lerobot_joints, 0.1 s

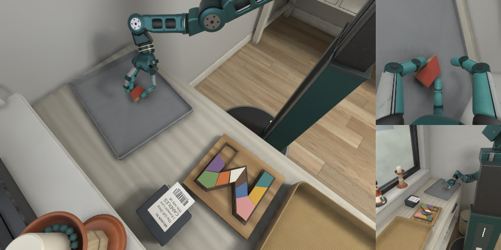R joints -29 49 37 38 -103 -9, 503 409 44, 5 74 -67, 89 28 37, 59, tips 0 -38 152, 33 19 152, -32 19 153. Torso joints 641. Base. Camera 48 712 677, 26 -40 -88, -84 -55 0
{"j1.pos": -28.5, "j2.pos": 49.0, "j3.pos": 36.8, "j4.pos": 37.9, "j5.pos": -103.1, "j6.pos": -9.3, "grip.pos": 40, "thumb_x.pos": 0.0, "thumb_y.pos": -38.0, "thumb_z.pos": 152.4, "index_x.pos": 32.9, "index_y.pos": 19.0, "index_z.pos": 152.5, "middle_x.pos": -32.4, "middle_y.pos": 18.7, "middle_z.pos": 152.8, "t1.pos": 641.3, "forward.pos": 0.0, "left.pos": 0.0, "turn_left.pos": 0.0}

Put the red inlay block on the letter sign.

{"j1.pos": -28.6, "j2.pos": 49.6, "j3.pos": 34.8, "j4.pos": 37.6, "j5.pos": -101.9, "j6.pos": -10.2, "grip.pos": 40, "thumb_x.pos": 0.0, "thumb_y.pos": -38.2, "thumb_z.pos": 152.5, "index_x.pos": 32.9, "index_y.pos": 19.0, "index_z.pos": 153.1, "middle_x.pos": -32.3, "middle_y.pos": 18.7, "middle_z.pos": 152.8, "t1.pos": 641.3, "forward.pos": 0.0, "left.pos": 0.0, "turn_left.pos": 0.0}
